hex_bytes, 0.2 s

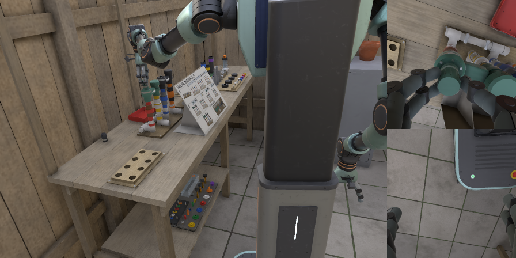R 518 766 863, 0 100 0, -99 0 11, 126, tips 0 -75 146, 12 74 147, -12 74 147. L -275 375 1369, 0 100 0, 13 0 99, 21, tips 0 18 146, 12 -21 147, -12 -19 148. Base. Camera 1451, -3 43 90, 100 8 0

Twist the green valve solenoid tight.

8008008008008008000008008008008008008008008008007F47F98188077FCD29FA38007067788008D07A78008C57A1800800800
